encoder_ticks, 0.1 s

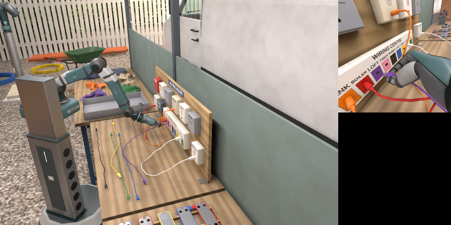R joints 74 59 100 -41 66, 282 -644 127, 69 -42 -58, -52 -86 0, 4, tips 17 32 124, 16 58 125, 7 45 62. Torso joints 707. Base. Camera -1245 -1406 964, 83 38 -40, 40 -92 -4
2891,2720,3184,1579,2803,4,17,32,124,16,58,125,7,45,62,707,0,0,2048

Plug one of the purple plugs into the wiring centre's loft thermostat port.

2886,2744,3167,1536,2802,0,18,48,119,19,41,118,7,45,62,708,0,0,2048
